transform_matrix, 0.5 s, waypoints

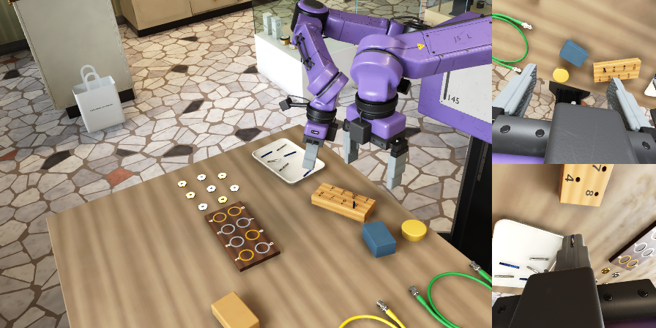R 510 -179 85, 24 -6 -97, 76 63 15, 2. L 568 68 236, 0 0 -100, 0 -100 0, 94. Camera 1116 541 778, -41 -70 -59, -81 57 -10
right matrix: -0.603 0.760 0.244 0.510 0.773 0.632 -0.060 -0.179 -0.200 0.153 -0.968 0.085; gripper: 0.002
left matrix: 1.000 0.000 0.001 0.568 0.000 -1.000 0.001 0.068 0.001 -0.001 -1.000 0.236; gripper: 0.094

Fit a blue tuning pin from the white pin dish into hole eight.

right matrix: -0.371 0.921 -0.121 0.529 0.839 0.388 0.381 -0.144 0.398 0.040 -0.917 0.096; gripper: 0.000
left matrix: 1.000 0.000 0.000 0.567 0.000 -1.000 0.000 0.068 0.000 0.000 -1.000 0.236
